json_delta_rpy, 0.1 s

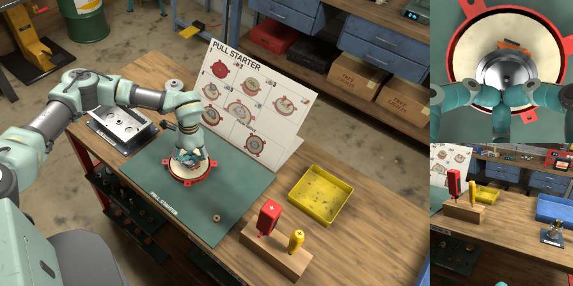R 314 -409 312, 79 60 -12, 52 -76 -38, 142, tips 0 -82 147, 71 41 147, -71 41 147. L 500 358 71, 0 0 -100, 41 91 0, 5, tips 0 10 133, 9 -5 133, -10 -5 133. Base. Camera 251 -227 950, 31 54 -78, 88 -47 3

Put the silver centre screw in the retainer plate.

{"left": {"position": {"x": 0.6, "y": 0.0, "z": -0.4}, "grip": 0.00}}
